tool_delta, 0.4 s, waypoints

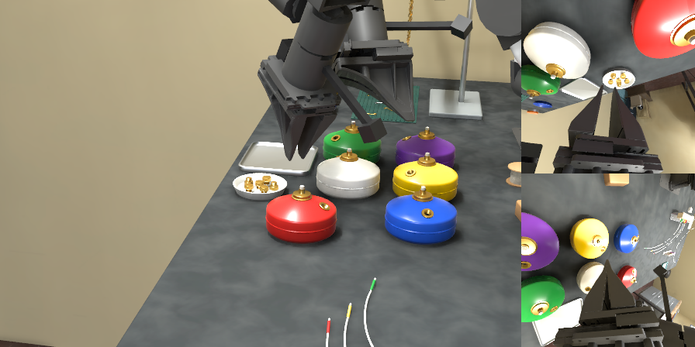R 201 346 1096, 10 79 -61, 10 -62 -78, 0. L 52 387 1057, -27 89 36, -86 -5 -51, 17. Camera 454, 0 37 93, 100 -1 0

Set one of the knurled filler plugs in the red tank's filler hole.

R500500500 L498500507
